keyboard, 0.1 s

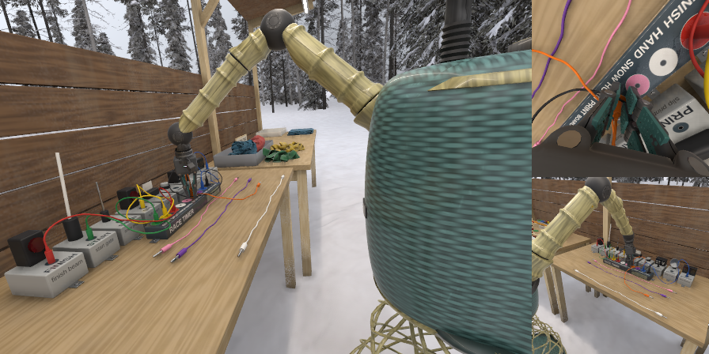R -324 298 987, -3 99 15, -97 1 -24, 12. Base. Camera 368, -2 26 97, 100 9 0

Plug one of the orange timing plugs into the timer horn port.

> x12
